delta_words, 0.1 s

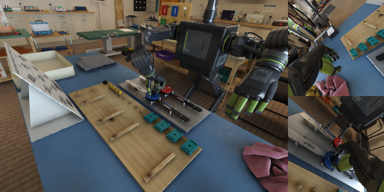R 61 378 619, 0 100 0, 72 0 69, 19, tips 15 29 124, 24 64 125, 6 63 125, -10 43 56, -22 42 51. L 280 260 328, 1 100 -1, 75 0 66, 24, tips 15 -27 125, 24 -67 125, 6 -67 125, -10 -40 66, -21 -39 60. Base. Camera 440, 2 55 84, 100 -4 0

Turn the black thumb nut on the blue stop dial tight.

R up 1 away 1 cw 28 close 15t503522493i498489497m499490496r500499500l501499500 L right 0 tipaway 0 open 1t500501500i500500499m500500500r500501500l501500500
